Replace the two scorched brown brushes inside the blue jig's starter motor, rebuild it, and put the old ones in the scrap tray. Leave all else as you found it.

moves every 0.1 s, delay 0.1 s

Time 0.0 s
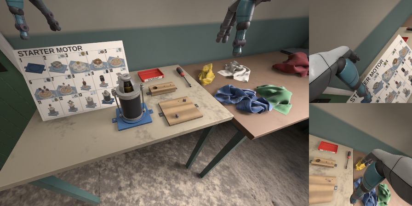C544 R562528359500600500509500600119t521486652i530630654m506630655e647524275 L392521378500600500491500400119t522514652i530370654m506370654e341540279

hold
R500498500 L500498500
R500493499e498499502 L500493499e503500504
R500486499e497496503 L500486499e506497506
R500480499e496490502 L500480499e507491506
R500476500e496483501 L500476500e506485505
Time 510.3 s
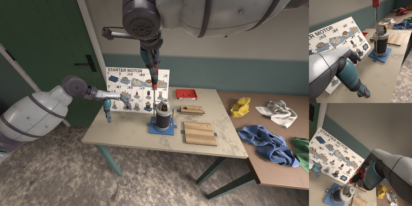C544 R497557362512599506514492599013t514534653i524580655m509556579e599488308 L449619361523595480435500424111t521508653i534377655m509376654e350599267

R499498498
R500499498
R501500499
R501501499
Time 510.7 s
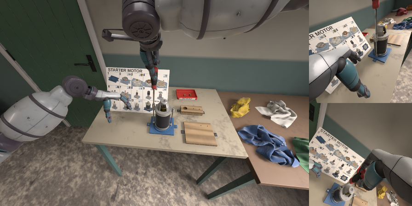C544 R497558362512599506514492599013t514535653i524580655m509556579e599489309 L449619361523595480434500424111t521508653i534377655m509376654e350599267

R500502499
hold
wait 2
R497501498500498498500
R494501497501497497500
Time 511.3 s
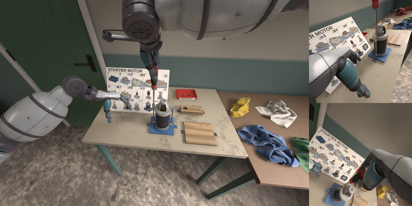C544 R496558362512599506514492599013t514535653i524580655m509556579e599489310 L449619361523595480435500424111t521508653i534377655m509376654e350599268

R495500498501496497500
R498499499500496499500
R500498500500497500500
R501497500
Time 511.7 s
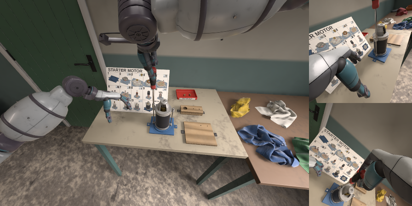C544 R495558362515599508509491599013t515535653i524580655m509556579e597489310 L449619361523595480435500424111t521508653i534377655m509376654e351599267

R500496499
R499495499
R499493499500500500500
R499492500
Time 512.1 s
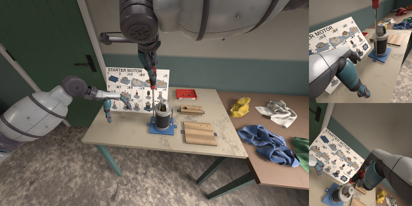C544 R495558361515599508507491599013t516535653i524580655m509556579e598489309 L449619361523595480435500424111t521508653i534377655m509376654e350599267

hold
hold
hold
Rt505528492
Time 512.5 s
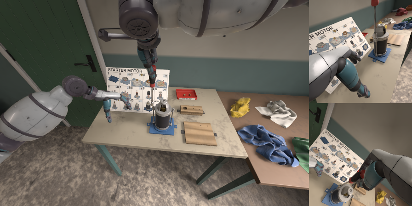C544 R495556362515599508507491599013t517535653i524580655m509556579e598488309 L449619361523595480434500424111t521508653i534377655m509376654e350599268

hold
hold
R500495499500495500500e504497496
R500489499500489500500e512497492
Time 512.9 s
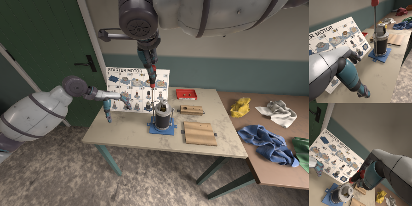C544 R495556362515599508507491599013t517535653i524580655m509556579e598488309 L449619361523595480435500424111t521508653i534377655m509376654e350599267

R502481499500480499500t504528491e525500487
R505476499500471499500e536506482
R512472498500463499500e549512475
R519472498500458500500e555515469
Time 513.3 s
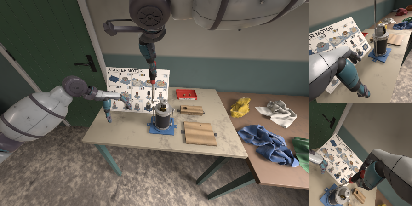C544 R496548361513598513475491596013t516535653i524580655m509556579e611489302 L449619361523595480435500424111t521508653i534377655m509376654e351599267

R525478497500458500500e554519468
R528486497500461500500e548525472
R529494497499463500500e542532477
R530497498499464501500e535537482
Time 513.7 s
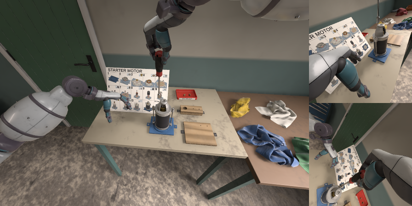C544 R503541360507598519431491572013t516535653i524580655m509556579e626495293 L449619361523595480435500424111t521508653i534377655m509376654e350599268

R531503497498465501500t504527492i504474491e528538487
R530507497499465500500
R528512497499463500500
R525518497498462500500
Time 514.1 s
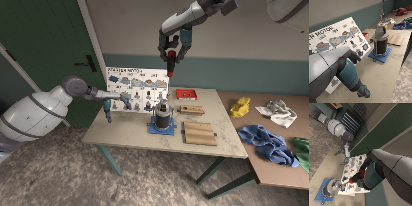C544 R515541359497598520405491531013t516535653i525580655m509556579e638510287 L449619361523595480435500424111t521508653i534377655m509376654e350599267

R520522499498463500500e499535511
R514524499498466500500e493526514
R508521499498473500500
R503513499499482500500
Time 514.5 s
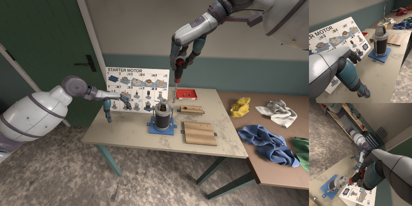C544 R523549358488598516402491481013t515535653i525580655m509556579e639523290 L449619361523595480435500424111t521508653i534377655m509376654e350599267

R501509499499491499500
hold
hold
R500500500
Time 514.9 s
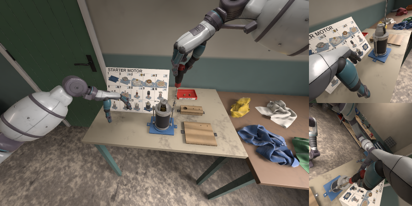C544 R524553358486598513407491465013t515535653i525580655m509556579e637527293 L449619361523595480434500424111t521508653i534377655m509376654e350599267

hold
hold
R500502500499500500500
R501505499
R501506499
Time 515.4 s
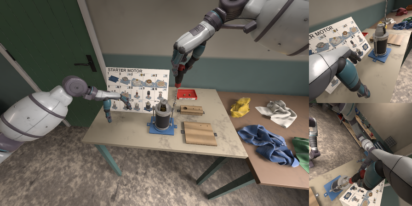C544 R524553358486598513407491465013t515535653i525580655m509556579e637528294 L449619361523595480435500424111t521508653i534377655m509376654e350599267

R500504500
R500502500
hold
hold
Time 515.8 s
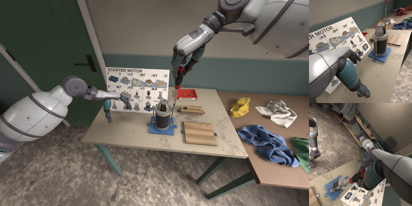C544 R524555358486598512407491465013t515535653i525580655m509556579e637529294 L449619361523595480435500424111t521508653i534377655m509376654e350599267

hold
R500498500
hold
R500500500
R500503500
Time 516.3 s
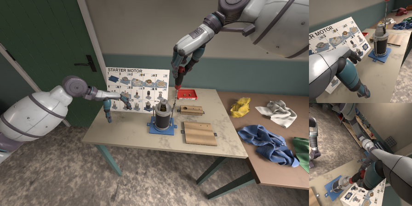C544 R524555358486598512407491465013t515535653i525580655m509556579e637529293 L449619361523595480435500424111t521508653i534377655m509376654e350599267

R500505500
R500505500
hold
R500502499
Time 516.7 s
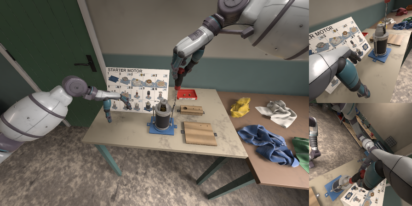C544 R524557358486598512407491465013t515535653i525580655m509556579e637529293 L449619361523595480435500424111t521508653i534377655m509376654e350599267

hold
hold
R499502501500517500500e511493487
R499502501500532500500
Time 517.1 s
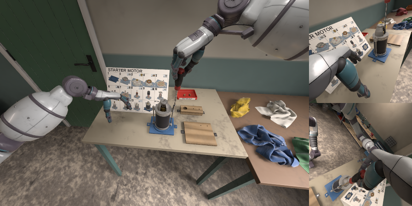C544 R524557357486598512407491465012t515535653i525580655m509556579e637530294 L449619361523595480435500424111t521508653i534377655m509376654e350599268

R500501499500526501500
R501501499500511501500
hold
hold
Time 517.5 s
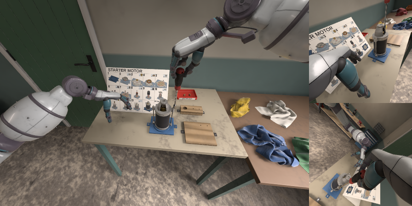C544 R524556358490598516401490495012t514535653i525580655m509556579e642526287 L449619361523595480435500424111t521508653i534377655m509376654e350599268

R499502501500515500500e506489490
R499502500501530500500
R500501499501527500500
R500501499501513501500
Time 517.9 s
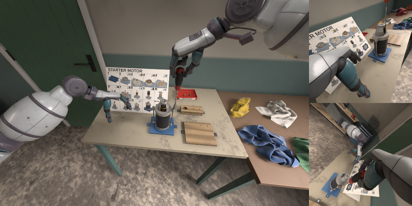C544 R524557358493598517401491514012t513535653i525580655m509556579e644522284 L449619361523595480434500424111t521508653i534377655m509376654e350599267

hold
R500501502500501500500
hold
hold
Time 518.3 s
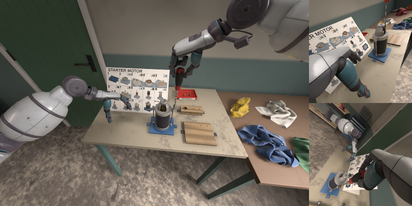C544 R524557358494598518404490526012t514535653i525580655m509556579e645521282 L449619361523595480435500424111t521508653i534377655m509376654e350599267

R499501500500514499500e501488496
R499501501500528499500
R498501501501527500500
R499501500501515500500
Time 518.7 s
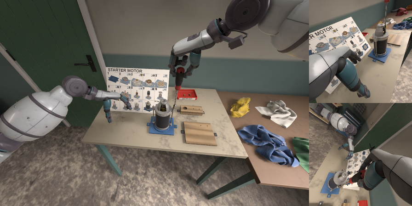C544 R524557358499598518410491543012t514535653i525580655m509556579e645517281 L449619361523595480435500424111t521508653i534377655m509376654e350599267

hold
R501501501
hold
R499501500500507500500e498493500
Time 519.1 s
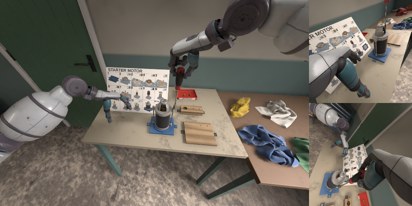C544 R524557358501598519417490555012t514535653i525580655m509556579e645515280 L449619361523595480435500424111t521508653i534377655m509376654e350599267

R499501500500521500500e494493505
R498501501500529499500e492503513
R499501501501521500500
R500501501501509500500
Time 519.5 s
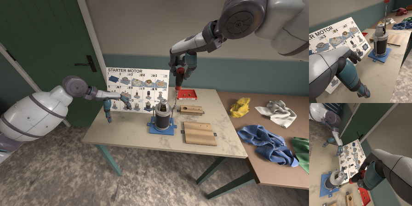C544 R524557359506598517435490575012t514535653i525580655m509556579e643515284 L449619361523595480434500424111t521508653i534377655m509376654e350599268

Rt509527492
R500501500
R500500500
R499497500
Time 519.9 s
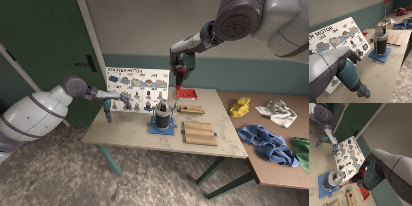C544 R524557359506598518437490577012t514535653i525580655m509556579e643515283 L449619361523595480434500424111t521508653i534377655m509376654e350599268

R500493500
R500493500
hold
hold
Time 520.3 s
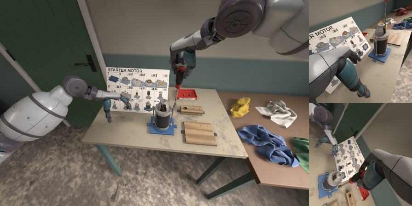C544 R524555358506598518437490577013t516535653i525580655m509556579e643514283 L449619361523595480435500424111t521508653i534377655m509376654e350599267

hold
R497501500
R495501500
R496501499
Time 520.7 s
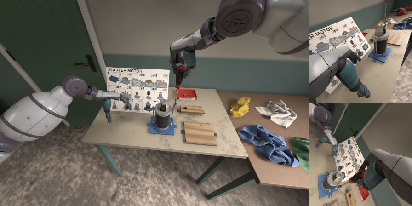C544 R524555359506598518437490577013t516535653i525580655m509556579e642514283 L449619361523595480435500424111t521508653i534377655m509376654e350599268

hold
R500500500
hold
hold
hold
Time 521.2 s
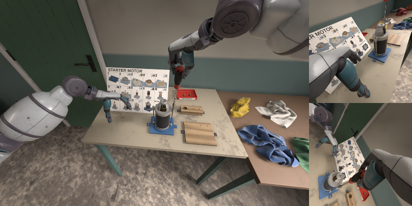C544 R523555358506598518437490577013t516535653i525580655m509556579e642514284 L449619361523595480435500424111t521508653i534377655m509376654e350599268

hold
R500499499
R500500499
R500502500
R499505500
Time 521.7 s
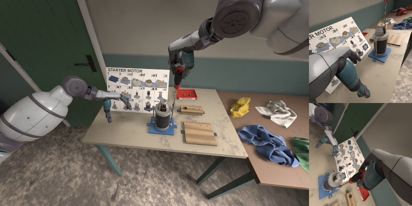C544 R523556358506598518437490577013t516535653i525580655m509556579e642514284 L449619361523595480435500424111t521508653i534377655m509376654e350599268

R499506500
Rt505527492
hold
hold
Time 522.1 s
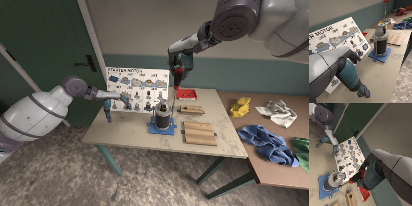C544 R522557358506598518437490577013t515535653i525580655m509556579e642515285 L449619361523595480435500424111t521508653i534377655m509376654e350599268

hold
R500501501499517500500
R499501502500530500500
R498501502501525499500
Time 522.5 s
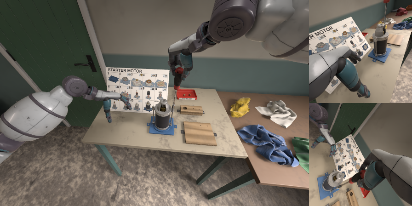C544 R522557358508598516449490586012t515535653i525580655m509556579e640514286 L449619361523595480434500424111t521508653i534377655m509376654e350599268

R498501501501511499500
hold
hold
R501501501500516500500e485488511
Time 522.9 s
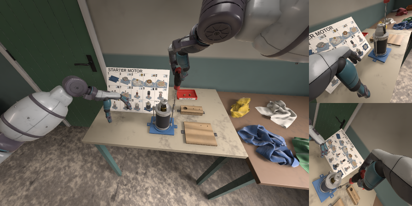C544 R522557359511598515463490592012t514535653i525580655m509556579e636511290 L449619361523595480435500424111t521508653i534377655m509376654e350599268

R499501503500530500500
R496500503500525499500
R497500502500511499500
hold
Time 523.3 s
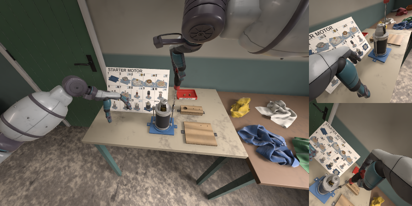C544 R522557359515598511491490599012t514535653i525580655m509556579e630507295 L449619361523595480435500424111t521508653i534377655m509376654e351599267

hold
hold
hold
hold
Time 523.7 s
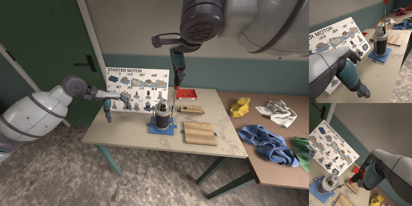C544 R522557359515598511491490599012t515535653i525580655m509556579e628506296 L449619361523595480435500424111t521508653i534377655m509376654e350599268

R498500500
hold
hold
hold
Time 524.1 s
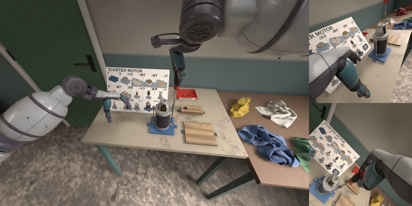C544 R522557359515598511491490599012t515535653i525580655m509556579e628506296 L449619361523595480435500424111t521508653i534377655m509376654e350599267

hold
R500500502500517500500
R500500502500530500500t508527492i503474490e468484521
R498500502501525499500
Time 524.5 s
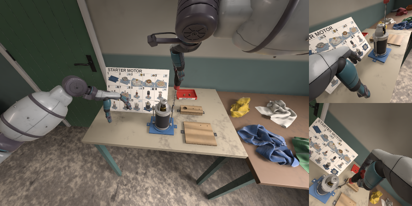C544 R522557359516598508506491599012t515535653i525580655m509556579e626506298 L449619361523595480434500424111t521508653i534377655m509376654e350599268

hold
R500500500
hold
R501500500500500500500
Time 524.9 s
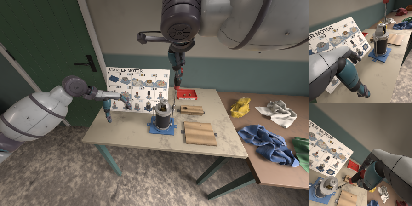C544 R522557360518598506521490597012t515535653i526580655m509556579e619502302 L449619361523595480434500424111t521508653i534377655m509376654e350599268

hold
R499501501500507500500
R500502501500519500500e479485509
R500503501501521500500e475477508
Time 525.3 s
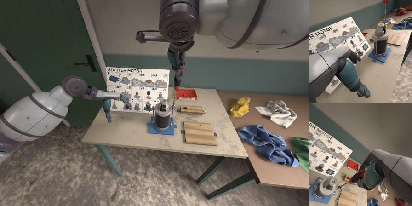C544 R522557360518598504527491596012t515535653i526580655m509556579e619502303 L449619361523595480435500424111t521508653i534377655m509376654e350599268

R500503501501513499500
hold
R502503501
hold
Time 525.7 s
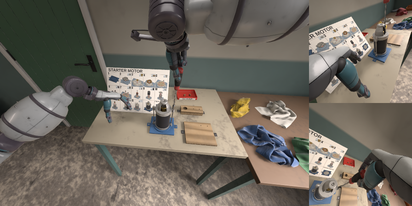C544 R523558360518598502542490590012t515535653i526580655m509556579e612496305 L449620361523595480434500424111t521508653i534377655m509376654e351599268

R500503501500507500500e489488501
R500503502500519500500e474468500
R499502502500521499500e470464500
R500502502500513499500
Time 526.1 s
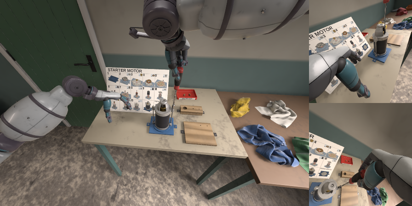C544 R523557360518598498558491581012t514535653i526580655m509556579e605487305 L449619361523595480434500424111t521508653i534377655m509376654e351599268

hold
hold
hold
R500503500501512500500e481478497
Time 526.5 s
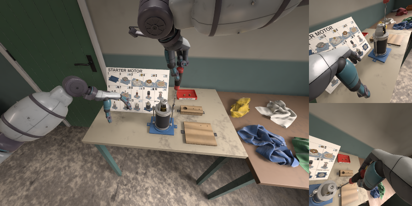C544 R523558360518598497562491578012t515535653i526580655m509556579e603486305 L449619361523595480434500424111t521508653i534377655m509376654e350599268

R500502501501523500500e464463495
R499502502501519499500e469470496
R499502502500508499500
hold
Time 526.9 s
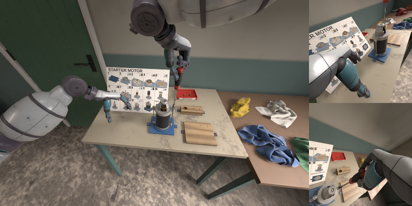C544 R523557360517598494577490563012t515535653i526580655m509556579e595475303 L449619361524595480435500424111t521508653i534377655m509376654e351599268

hold
R503502500500513500500
R501502501500523500500e479495506
R499502502500519499500
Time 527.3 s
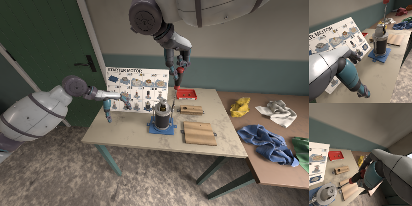C544 R523558360516598491584491554012t515535653i526580655m509556579e592475304 L449619361523595480434500424111t521508653i534377655m509376654e350599268

hold
hold
hold
hold
